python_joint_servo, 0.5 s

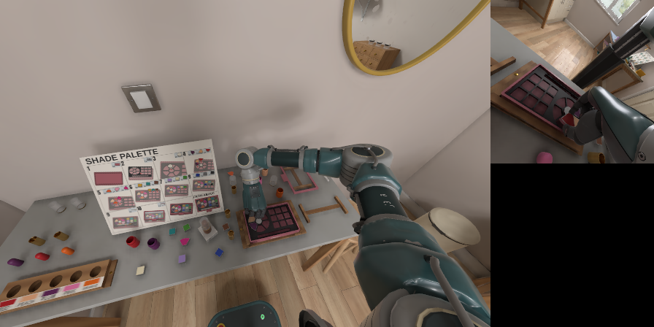R joints 75 38 -97 92 108 -96 -127, 415 -130 49, 0 1 -100, -100 -1 0, 11, tips 15 28 124, 15 65 126, 6 44 70, -10 40 63, -21 40 57. Torso joints 706. Base. Camera 132 -21 629, 68 -15 -72, -22 -98 0
arm.servo_j([1.318, 0.665, -1.692, 1.609, 1.879, -1.680, -2.216])
arm.gripper.move(0.011)
arm.move_thumb(0.015, 0.028, 0.124)
arm.move_index(0.015, 0.065, 0.126)
arm.move_middle(0.006, 0.044, 0.070)
arm.move_ring(-0.010, 0.040, 0.063)
arm.move_little(-0.021, 0.040, 0.057)
torso.move(0.706)
base.move(0.000, 0.000, 0.000)

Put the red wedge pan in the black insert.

arm.servo_j([1.306, 0.657, -1.695, 1.591, 1.870, -1.674, -2.227])
arm.gripper.move(0.000)
arm.move_thumb(0.015, 0.031, 0.124)
arm.move_index(0.015, 0.062, 0.125)
arm.move_middle(0.006, 0.044, 0.071)
